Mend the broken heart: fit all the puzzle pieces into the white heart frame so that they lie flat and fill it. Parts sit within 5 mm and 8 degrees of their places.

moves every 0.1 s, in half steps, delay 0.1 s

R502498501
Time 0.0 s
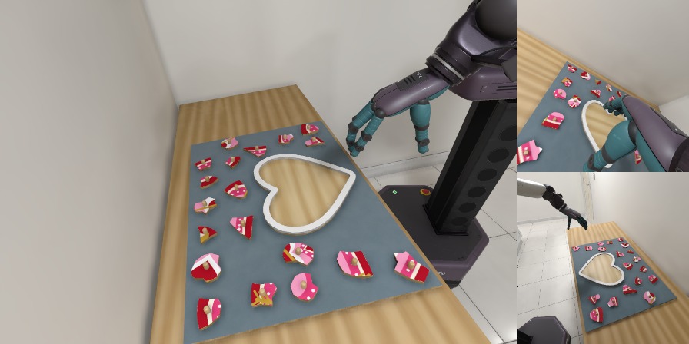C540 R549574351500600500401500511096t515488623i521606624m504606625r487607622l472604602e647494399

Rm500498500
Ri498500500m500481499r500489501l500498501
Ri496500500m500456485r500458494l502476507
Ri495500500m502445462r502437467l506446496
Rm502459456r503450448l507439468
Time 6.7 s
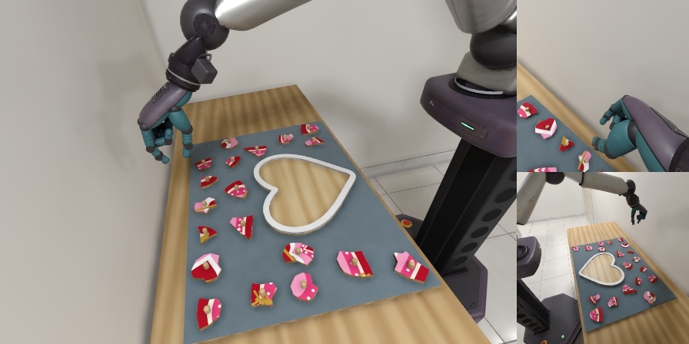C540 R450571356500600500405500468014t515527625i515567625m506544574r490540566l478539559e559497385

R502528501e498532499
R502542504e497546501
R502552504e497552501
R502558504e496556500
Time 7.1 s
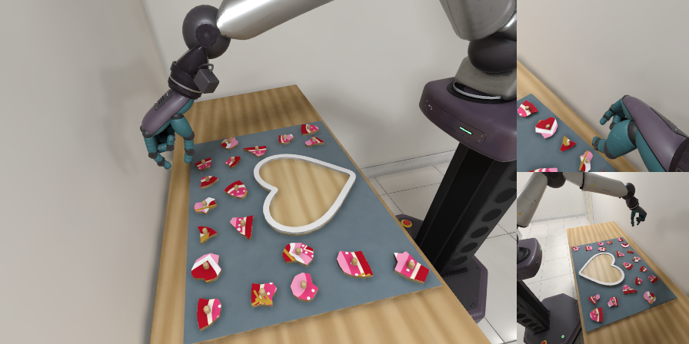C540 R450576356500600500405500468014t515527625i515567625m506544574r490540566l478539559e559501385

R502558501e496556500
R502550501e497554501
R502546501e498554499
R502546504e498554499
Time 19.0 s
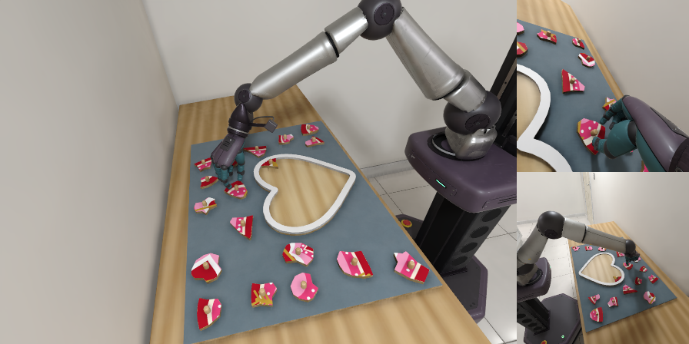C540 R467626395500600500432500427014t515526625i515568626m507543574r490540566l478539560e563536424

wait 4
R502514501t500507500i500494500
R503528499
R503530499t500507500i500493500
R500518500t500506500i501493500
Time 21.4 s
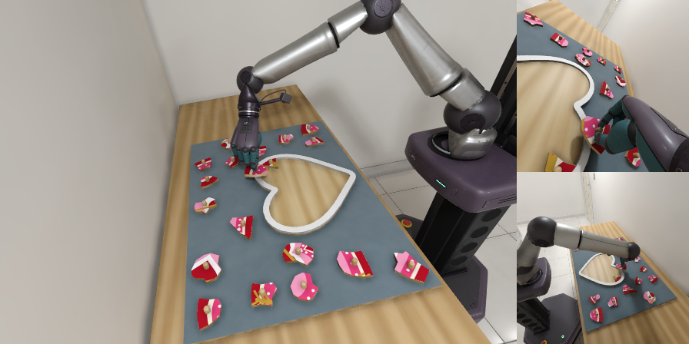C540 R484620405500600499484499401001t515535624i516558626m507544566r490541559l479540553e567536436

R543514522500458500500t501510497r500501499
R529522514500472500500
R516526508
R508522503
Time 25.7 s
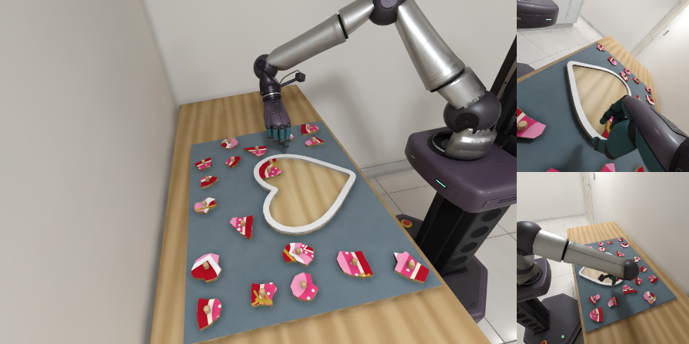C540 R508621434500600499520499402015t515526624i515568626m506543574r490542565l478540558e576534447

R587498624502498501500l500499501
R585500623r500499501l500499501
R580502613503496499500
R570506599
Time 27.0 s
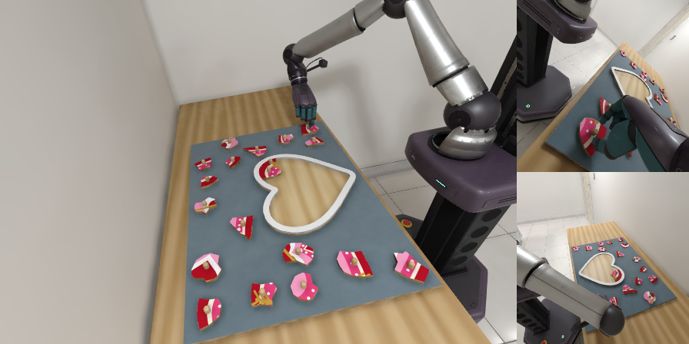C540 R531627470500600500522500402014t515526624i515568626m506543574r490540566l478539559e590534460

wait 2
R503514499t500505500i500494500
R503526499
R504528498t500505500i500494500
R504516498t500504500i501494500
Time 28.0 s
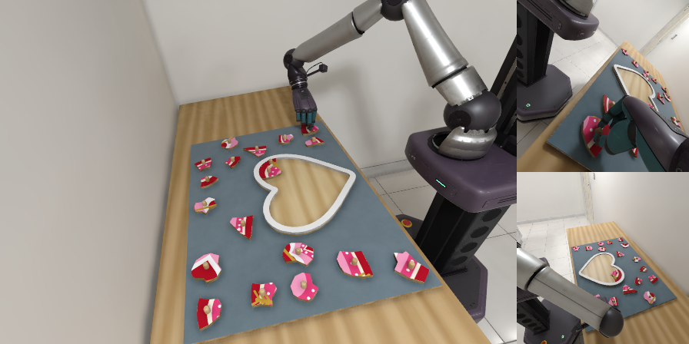C540 R531631470500600500522500402002t515533625i516558626m506543574r490540566l478539559e589536461

R501488498t501507498i501492497m500500497r500500497l501500497
R501474498
R495452490500510500500t500510497i501492497m500500497r500500497
R490440475500522500500m500500497r500500497l500500498
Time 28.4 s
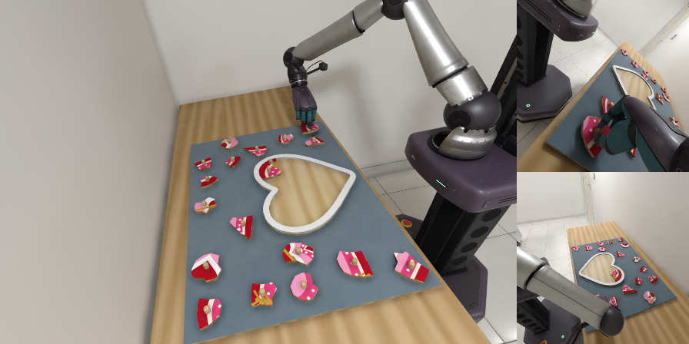C540 R531628470500600500522500402002t515533625i516557626m506544571r491540563l479539557e589535460

R479448451500546500500t500509498m500500497l500500498
R470468429500566500500t501508498m500500497r500500497l500500498
R459486415499580502500m500500497l500501498
R457494411499584502500
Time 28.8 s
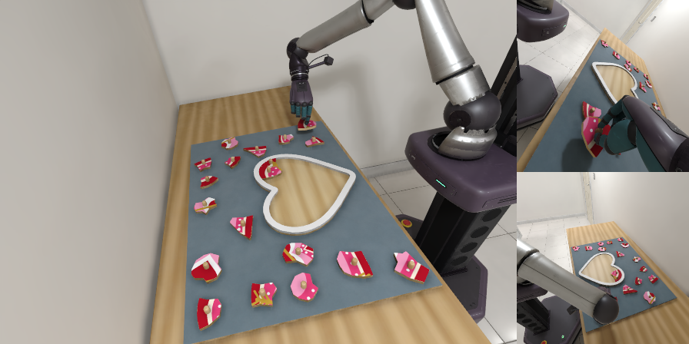C540 R527621461500600500493500400001t515534625i516557626m506544568r491540560l479539554e593528455

R456498408499586502500m500500497r499501499l500501498
R458498409499588502500
R458500409499588502500
R457498411501588503500m500501499r500501499
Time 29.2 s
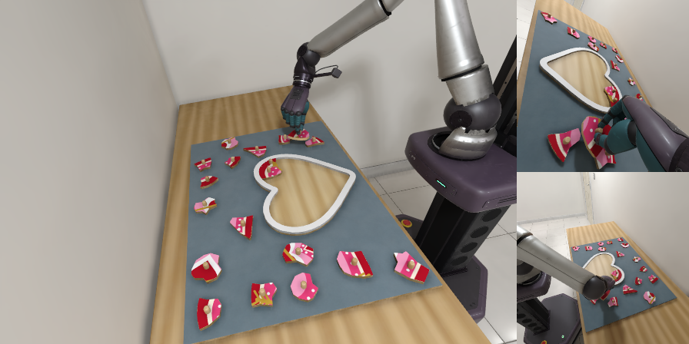C540 R519620445500600500444500417001t515534625i516557626m506544565r490540559l478541552e598520444

R457500411501586503500
R457498411499586502500
R461502416499578502500r500501499l500501500
R466504426499570502500
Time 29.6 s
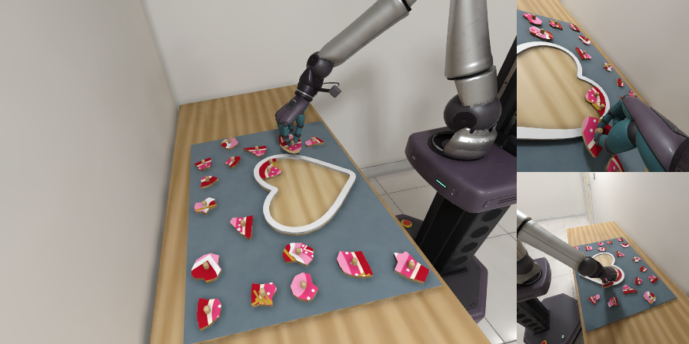C540 R512621429500600499410499457002t515534625i516557626m506545564r490541558l478541552e601514431

R475514446501552503500
R483520463501536503500
R492524483
R498522492500508500500
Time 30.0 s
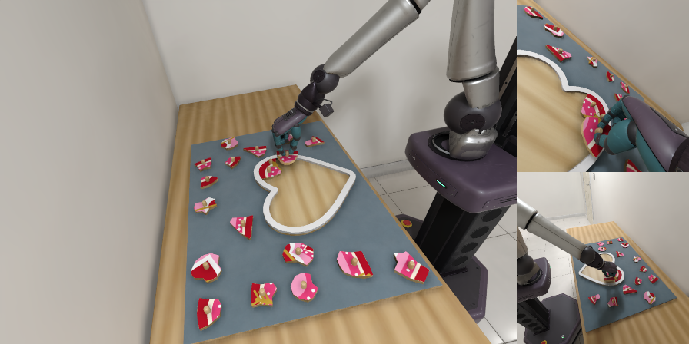C540 R507623420498600500401498486002t515534625i516557626m506545564r490542557l478542552e599512421

hold
hold
R502500501
hold
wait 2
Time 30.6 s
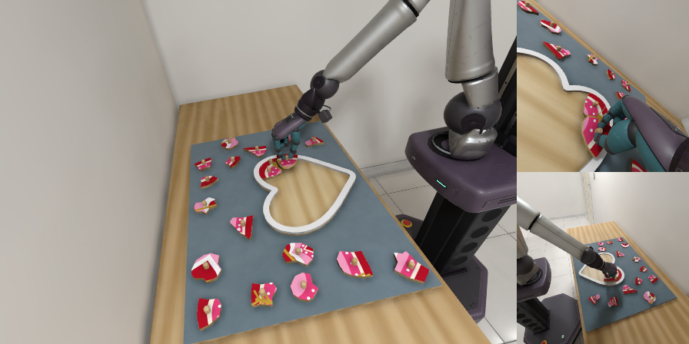C540 R507626419499600500401499488002t515534625i516557626m506545564r490542557l478542552e597513421

hold
R502500501499502497500
R500504500499504494500
R500506500
R500510500t502509498i501492498
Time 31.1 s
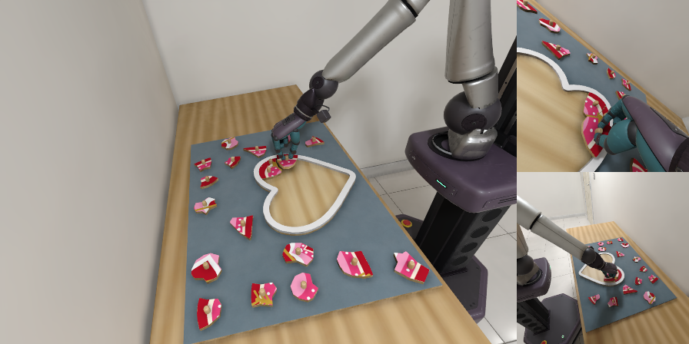C540 R507626420500600499401500489002t515534625i516557626m506545564r490542557l478542552e596513420

R503510502500502500500
R502512501
R500510504500500500500
R496506507
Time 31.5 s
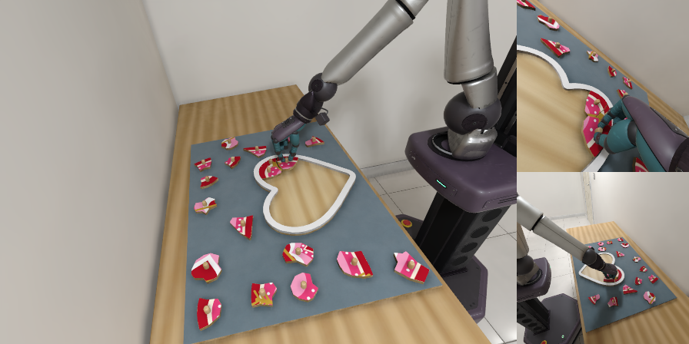C540 R507628420501600499401501490002t516535625i516557626m506545564r490542557l478542552e595513420

R496502507
R498502503
hold
hold
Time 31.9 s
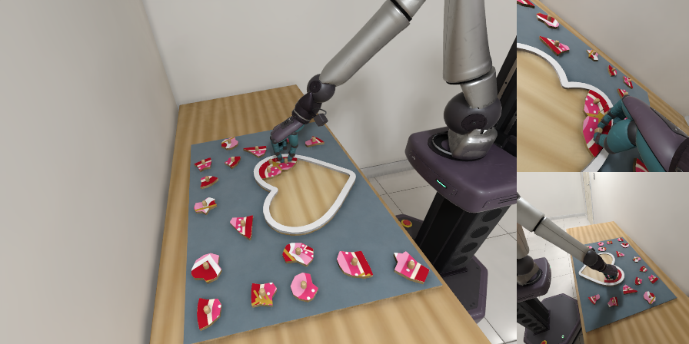C540 R506629420501600499401501489002t516534625i516557626m506545564r490542557l478542552e594514421

R502500501
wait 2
R502498501t500504499i501496499
R502496501t500499500i500499500
Rt500498500i500502500
R502494501t500496500i499504500
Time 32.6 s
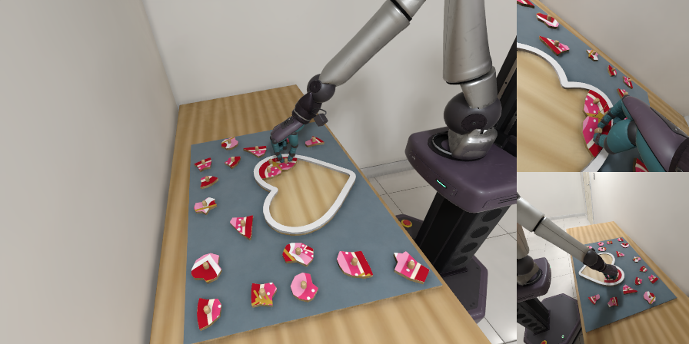C540 R506629420501600499401501489004t516532625i516557626m506545564r490542557l478542552e594514421

R502486501t500491499i499512499m500500502r500500502l500500502
R499474502500498500500t500493499i499510499m500499505l500498504
R485464505500492500500t500497499i500506499m500500504r500498506l500499503
R463462510500482500500i500501500m500499506r500499505l501498504
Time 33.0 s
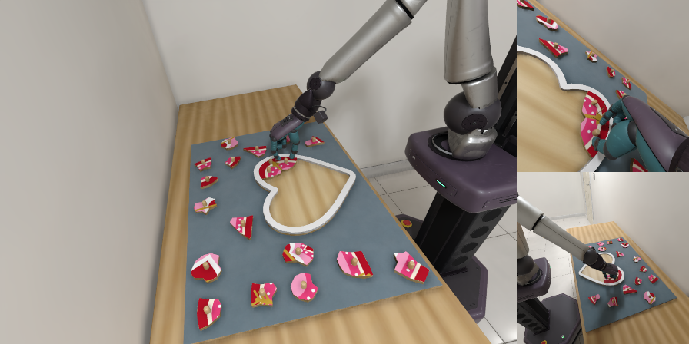C540 R505625421501600499401501488016t516525624i515568625m506544568r490541560l478540555e595513419

R423470517499464502500m500499505r500500504
R385482524499446502500r500500502l501499503
R361492532499434502500m500500502r500500502
R354496535501432503500m500500502e379596568
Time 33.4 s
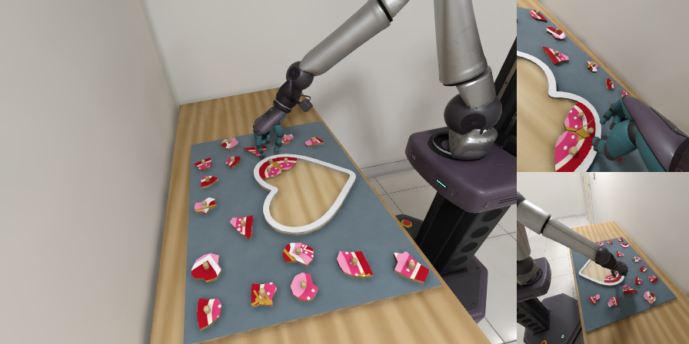C540 R491622423501600499406501466015t516526624i515568626m506543573r490541564l479539558e589517424

R365498533501436503500r500500501l500500501
R381502526501444503500
R413512521501458503500
R443522516501472503500
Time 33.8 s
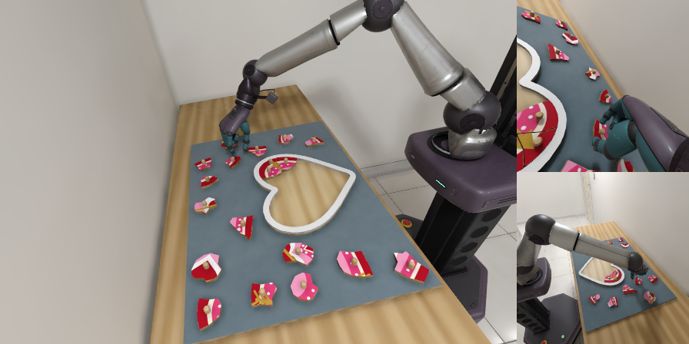C540 R467622428501600500425501433015t516526624i515568626m507543574r490541566l479539560e568535435

R471522508
R489518502
hold
R501502498499500502500
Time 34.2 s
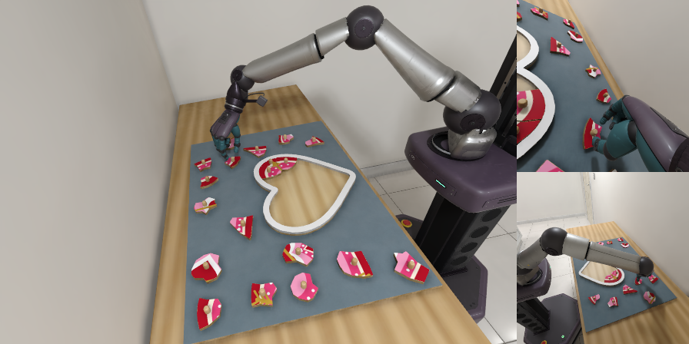C540 R462626430500600500432501427015t516526624i515568626m507543574r490541566l479539560e560545437

hold
hold
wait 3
R503514499t499504501i500495500
R504526500
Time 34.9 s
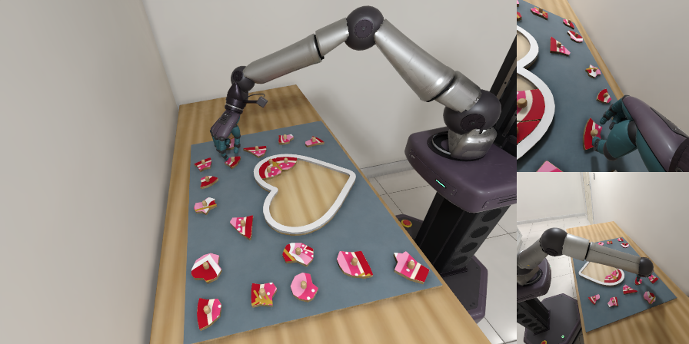C540 R462626430500600500432500427015t516526624i515568626m507543574r490541566l479539560e560545438

R504528500t499504500i500494500
R503516499t500506500i500494500
Rt500506500i500494500
Rt500505500i501494500
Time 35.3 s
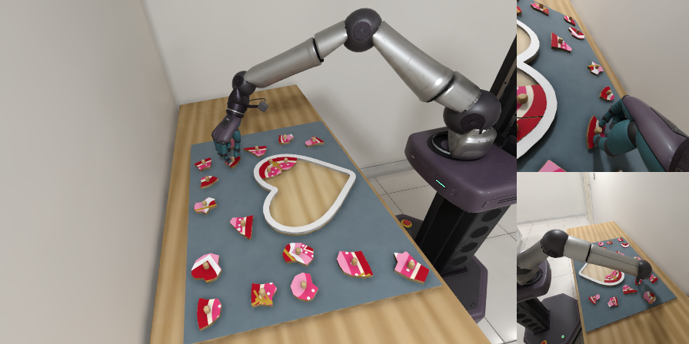C540 R462630430500600500432500427006t515531625i515561626m507543574r490541566l479539560e559546438

Rt500506500i501494500
Rt501505498i501495498m500500499
R503488499t501508497i501492497m500500497r500500497l501500498
R503474499500502500500
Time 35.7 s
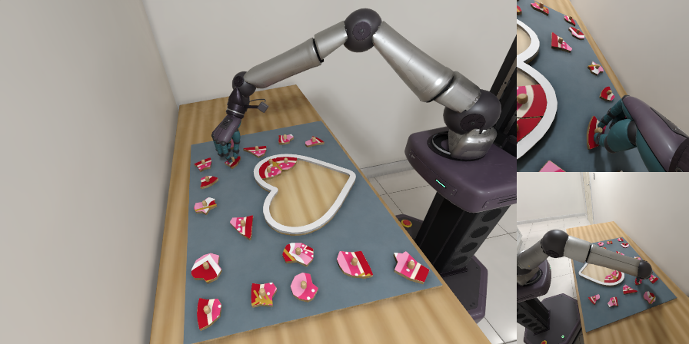C540 R462631430500600500432500427001t515534625i516558627m507543574r490541566l479539560e559547438

R507452493500510500500t501510497i502490497m500500497r500500497l501500497
R511440483500522500500m500500497r500500497l501500497
R521448463500544500500t501509498m500500497
R530468448501564498500i501491497m500500497r500500497l500500498
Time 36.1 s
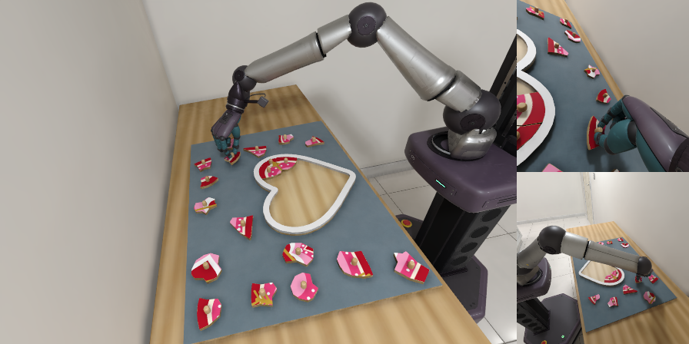C540 R463623428500600500426500433001t515535624i517557626m507543570r490540562l479539556e564539434

R540486438501578498500
R541494436503584499500m500500497r500501498l500501498
R540498438502584501500
R539498439502582501500
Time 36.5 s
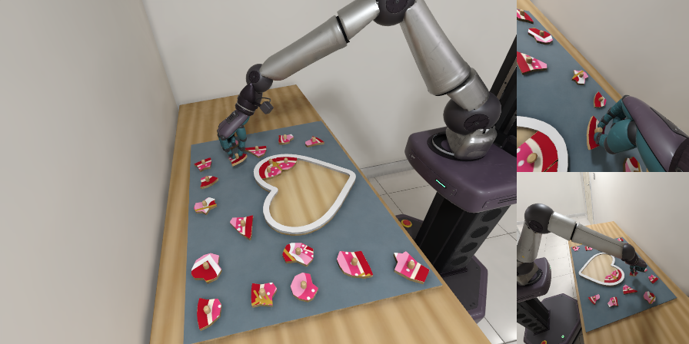C540 R469621419501600500406501467001t515534625i516557626m507543567r490541559l479539554e571528422

R538498441502580501500m500501498r499501499l500501499e530476348
R536498440502578501500e528492347
R536498440502580501500e528508347
R536498440503582499500e528526340
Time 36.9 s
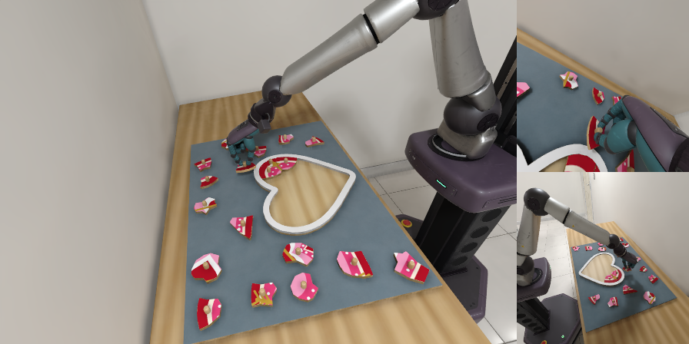C540 R475621408500600500401501515001t515534625i516557626m507544565r490542558l479541553e577522396

R537498438503584499500e528544340
R538496436503584499500
R538496436504586500500
R538496436504586500500
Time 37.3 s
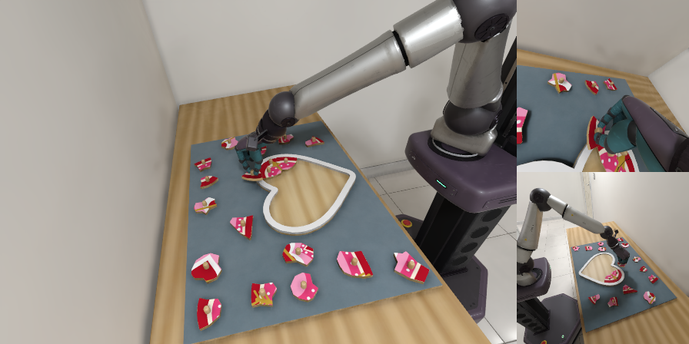C540 R482621398500600499421501561001t515534625i516557626m507545564r490542558l479541553e583527370

R538498436503586499500
R539500435501584498500
R540500438501584498500
R540500438502584497500
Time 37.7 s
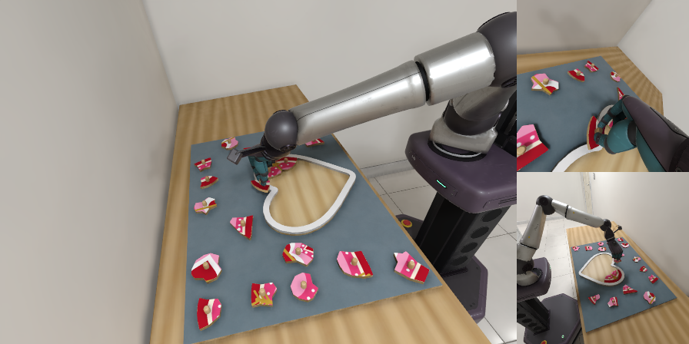C540 R488620386499600500461500592001t515534625i516557626m507545564r490542558l479541553e585538353

R539502439502580497500
R535506444502574497500
R528514456501558498500
R519524470499540497500
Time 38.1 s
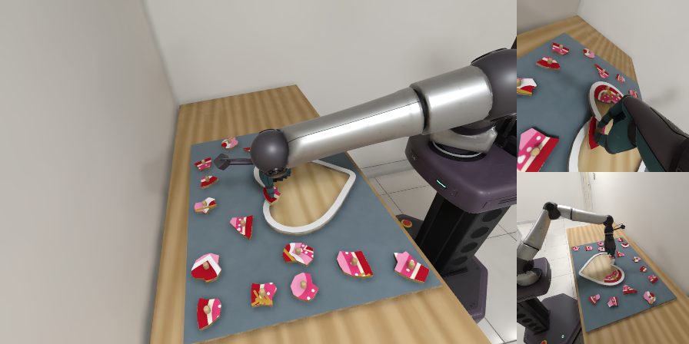C540 R495620376499600501509499600001t515534625i516557626m507545564r490542558l479541553e581548347

R512528484499522497500
R508526495
R503516499
hold
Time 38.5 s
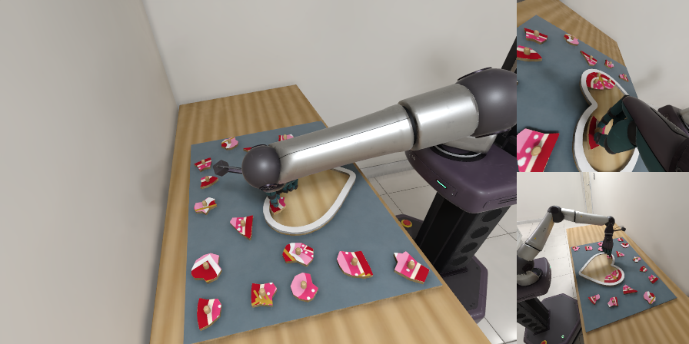C540 R497624372500600502527498596001t515534625i516557626m507545564r490542558l479541553e578553346

Rt502510497r500501499
hold
hold
hold
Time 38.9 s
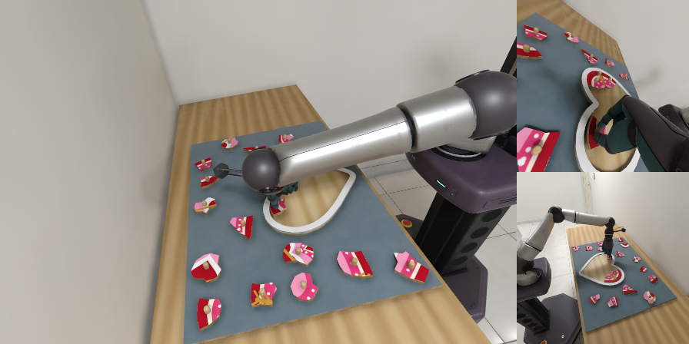C540 R497626372501600502527498596001t515535625i516557626m507545564r490542557l479541552e578554346

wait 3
R502498504
hold
hold
R501498503
hold
hold
R502502501502504501500
R503506499
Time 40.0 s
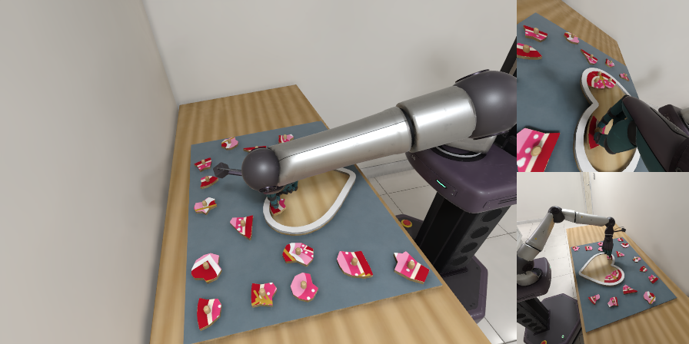C540 R497625372501600502527498596001t515535625i516557626m507545564r490543557l479541552e578553346

R503508499502504501500
R502508501
R502510501
R501512503
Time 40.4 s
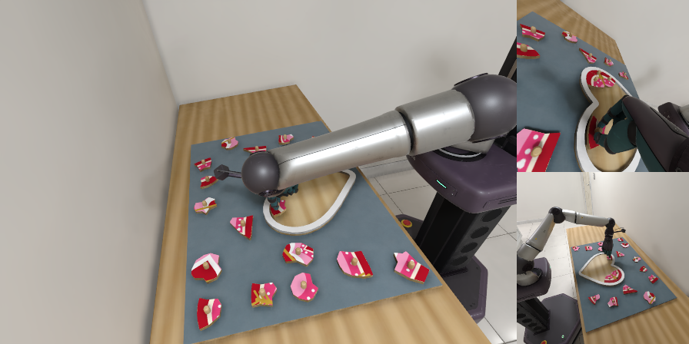C540 R497627372500600503529497596001t515535625i516557626m507545564r490543557l479541552e578555345

R499510502
R498506503
R497502501
R499502502
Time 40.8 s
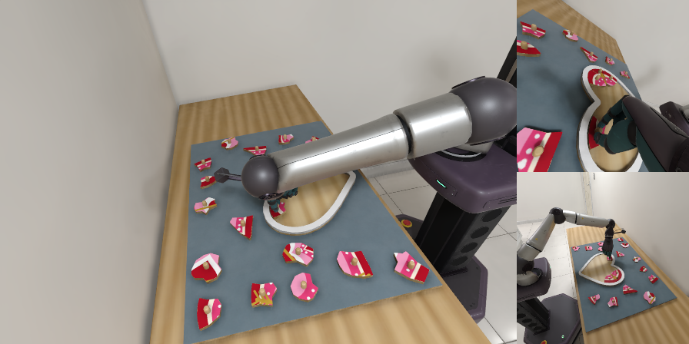C540 R497629372500600503529497596001t515535625i516557626m507545564r490543557l479541552e577556345

R502502501
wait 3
R501498503t501505499i500495499
Rt500499500i500499500
R501496503t500498500i500502500
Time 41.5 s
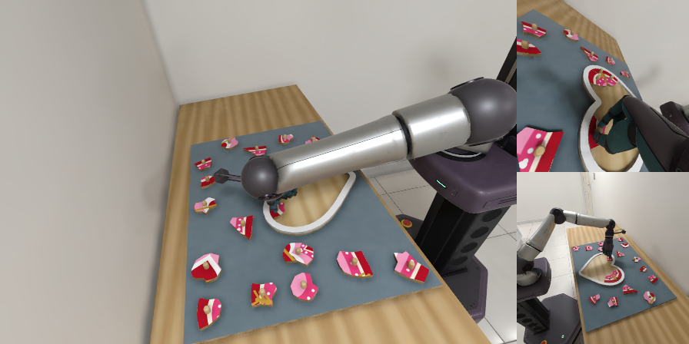C540 R496629371500600503529497596002t515534625i516558626m507545564r490543557l479541552e577556345

R502492501t500496500i500504500
R502484501t500491499i499511499m500500502r500500502l500500502
R501474503t500493499i499509499m500498504r500498504l501498503
R490466515499494502500t500496500m500498505r500500504
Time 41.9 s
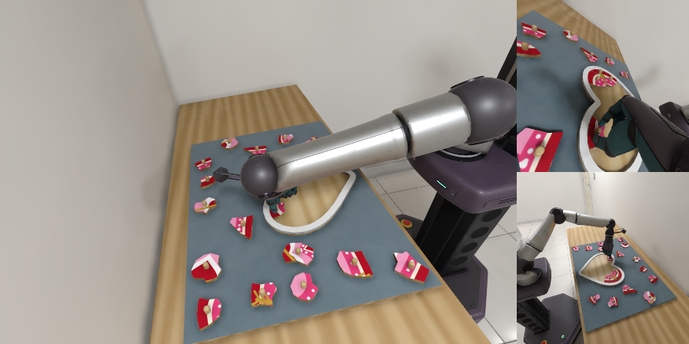C540 R496628371500600503529497596012t515528624i515565626m507544565r490542559l478541553e577556345

R473462531499484502500i500501500m500498504r500498505l501498503
R445468560500464500500m500499503r500499505l500500502
R420480584498448499500m500500502l500500502
R402490601498438499500m500500502l500500502
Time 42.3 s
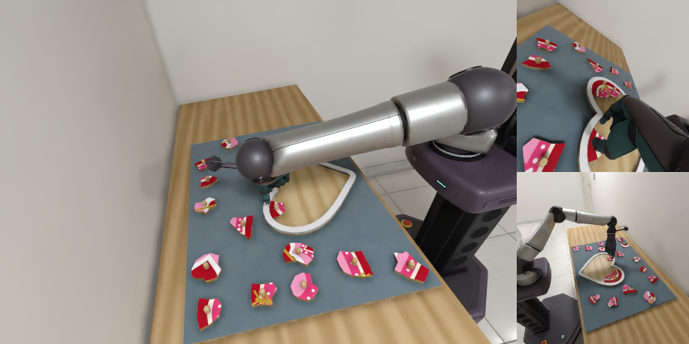C540 R488622380500600502512498599014t515526625i515568625m507542571r490540565l479539557e574552350

R395494609498434499500m500500502
R395498609500432500500m500501502
R395498609499432502500l500501501
R396500607499432502500
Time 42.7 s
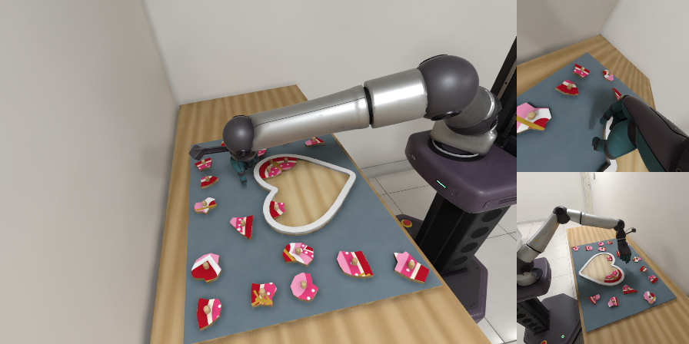C540 R472621396501600502477499597014t515526625i515568625m507542573r490540566l479538559e568551357

R395498609499432502500m499501501
R395498609499432502500
R395498609498434503500
R403500600498438503500
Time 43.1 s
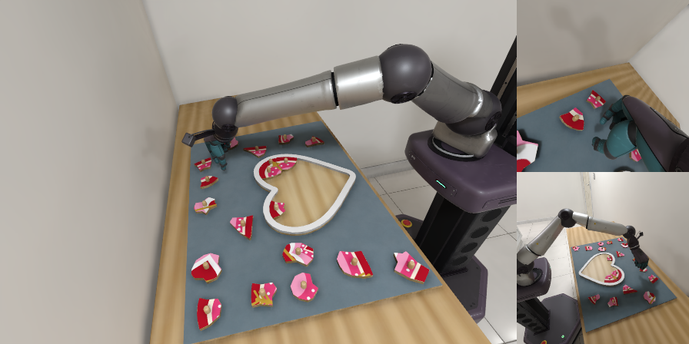C540 R453621414501600501440500580015t515526625i515568625m506543574r490540566l478539559e558550373

R415504588498446503500m500500501
R437512566499460502500
R458522547499472502500
R479526522
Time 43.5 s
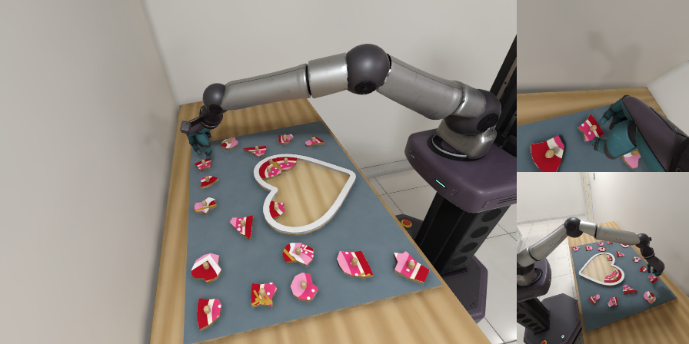C540 R439623428501600501419500559015t515526625i515568625m506543574r490540566l478539559e549554394

R492520509
R500510500499498502500
hold
hold
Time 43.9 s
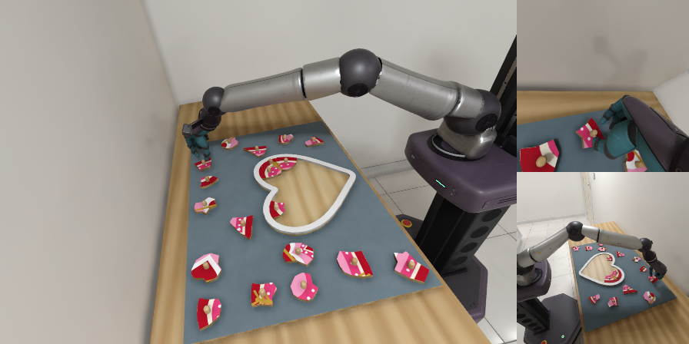C540 R437626430500600500416500555015t515526625i515568625m506543574r490540566l478539559e547557398

hold
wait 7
R501514498t500506500i500495500
R502528497
R502530497t500506500i500495500
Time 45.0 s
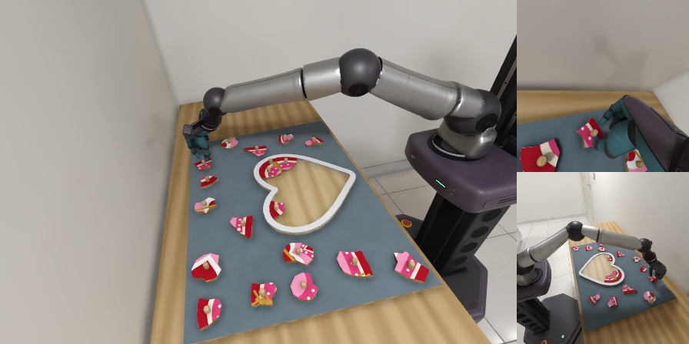C540 R437628430500600500416500555009t515530625i516564626m506543574r490540566l478539559e546558398

R504518498t500505500i500494500
R503506499t500505500i500494500
Rt500505500i501494500
Rt500501500i501495500
